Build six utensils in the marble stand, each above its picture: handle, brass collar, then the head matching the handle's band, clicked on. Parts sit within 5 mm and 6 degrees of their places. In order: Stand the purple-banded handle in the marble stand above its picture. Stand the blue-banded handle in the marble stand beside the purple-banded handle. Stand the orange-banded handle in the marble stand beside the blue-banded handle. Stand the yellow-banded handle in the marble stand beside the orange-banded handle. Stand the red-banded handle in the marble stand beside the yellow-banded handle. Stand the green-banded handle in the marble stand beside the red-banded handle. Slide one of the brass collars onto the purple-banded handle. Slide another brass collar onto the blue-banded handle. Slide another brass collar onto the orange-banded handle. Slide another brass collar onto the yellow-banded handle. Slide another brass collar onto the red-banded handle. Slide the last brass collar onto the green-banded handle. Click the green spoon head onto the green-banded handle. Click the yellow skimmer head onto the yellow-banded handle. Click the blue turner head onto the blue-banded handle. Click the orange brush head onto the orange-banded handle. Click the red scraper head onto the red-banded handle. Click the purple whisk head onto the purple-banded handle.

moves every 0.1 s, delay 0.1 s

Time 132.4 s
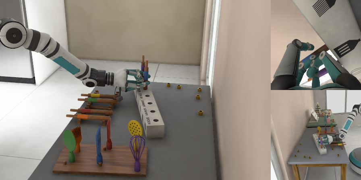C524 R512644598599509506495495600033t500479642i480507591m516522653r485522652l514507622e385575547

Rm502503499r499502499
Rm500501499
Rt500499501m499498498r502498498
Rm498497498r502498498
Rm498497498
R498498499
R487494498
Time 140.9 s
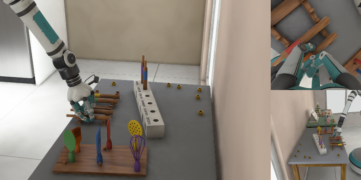C524 R454661545534594495487500401017t500484647i480507592m509515650r491514650l513507623e379519525

R499490500
R500482500501500500500
R505478502504503501500
R511479505507507503500
R513482506510510504500
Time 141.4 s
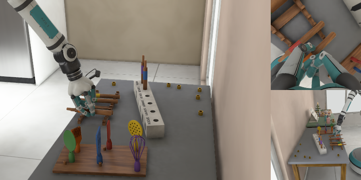C524 R456654546533594498483504402017t500484646i480507592m509515651r490513650l513507623e377515523

R513484506512511504500
R512485506513512504500
R512486506513513505500
R511487506513513505500
R512487505514513505500
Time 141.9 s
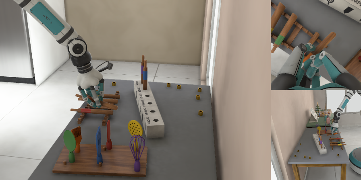C524 R463646551525596513460522411017t500485646i480507592m509515651r490514650l513507623e378515519

R512487505514513504500
R512488506513513504500
R512488506513513505500
R513488506513513505500
R513489506513513504500
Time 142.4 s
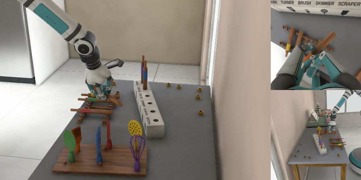C524 R471640555522593531437537432017t500485646i480507592m509515651r490514650l513507623e380516515

R512490506513513504500
R513489506514513505500
R513490506514513505500
R513491507513512504500
R514491507513512504500
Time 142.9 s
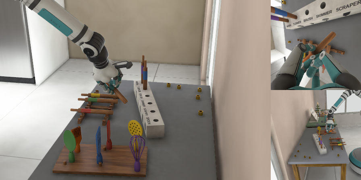C524 R478635559523585547420544460017t500485646i480507592m509515651r490514650l513507623e384519512

R513492507513513504500
R513492507513513504500
R514492507513513504500
R514494507513513505500
R514495507513513505500
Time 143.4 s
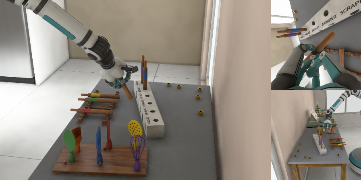C524 R487630564529574560410542492017t500485646i480507592m509515651r490514650l513507623e387523510

R515494508514513504500
R514495508514513504500
R514496507513513504500
R514497508513513504500
R514498509513513504500
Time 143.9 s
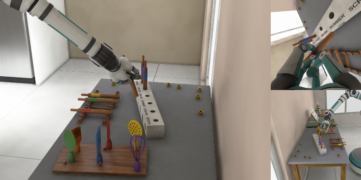C524 R496628569539561569408531525017t500485646i480507592m509515651r490514650l513507623e390529510

R515499508513513504500
R515499508513513504500
R514500508513513504500
R514500509513513504500
R513502508513513504500
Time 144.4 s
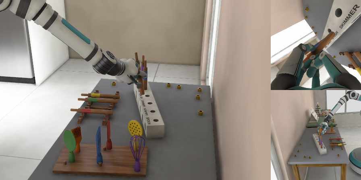C524 R505628575552547571416514552017t500485646i480507592m509515651r490514650l513507623e393535512

R513502508512512504500
R511502507510510504500
R509501506509508503500
R506501504507506501500
R504501502504505501500
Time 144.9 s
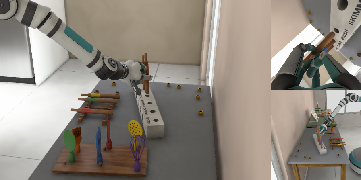C524 R512630579562538569427495568017t500485646i480507592m509515651r490514650l513507623e395542516

R502500501
hold
hold
hold
R498502500498500502500
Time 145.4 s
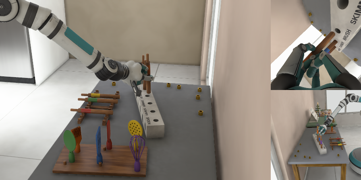C524 R513630580564537567430493571017t500484646i480507592m509515651r491514650l513507623e395544517

R497506500496500504500
R498508500497500503500
R499509499
R499515499
R498520499
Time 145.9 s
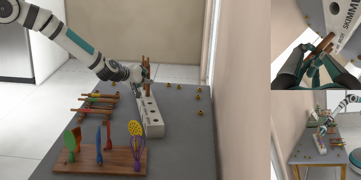C524 R513635580562542566430493571017t500485646i480507592m509515651r491513650l513507623e395546517

R498520499
R499515499
R499508499
hold
hold
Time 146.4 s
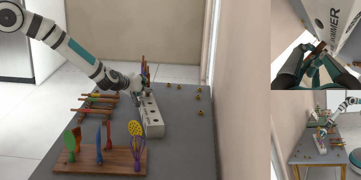C524 R513644580562542566430493571017t500485646i480507592m509515651r491514650l513507623e397553518

Rt500492499m504505501r496505501
Rt500489501r496505500
Rt500489501m505504500
Rt500493500m504504500r496505500
Rt500502498m504505500r496505500
Rt500508496m504505500r496505500
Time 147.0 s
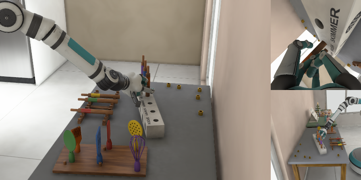C524 R513644580562542566430493571034t500473646i480507592m514520651r486519650l513507623e397553518

Rt500504501m504505500r496505500
Rm504505499r497505499
Rm503504499r498503499
Rm501502499r500500499
Rm499499498r501498498
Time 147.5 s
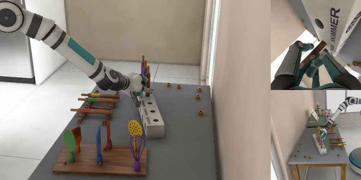C524 R513644580562542566430493571042t500478647i480507592m520527650r482525649l513507623e397553518

hold
Rm498498498r501498498
Rm498498498
hold
hold
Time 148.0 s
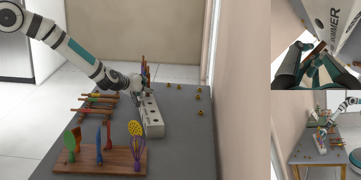C524 R513644580562542566430493571037t500478647i480507592m517524647r483523647l513507623e397553518

hold
hold
hold
hold
hold
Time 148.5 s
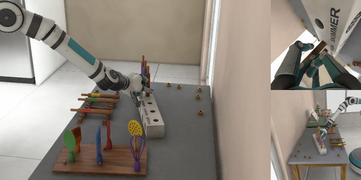C524 R513644580562542566430493571037t500478647i480507592m517523647r483523647l513507623e397553518

R491491492
R484484486
R481485489498498499500
R480493497495495499500
R482498503492491498500
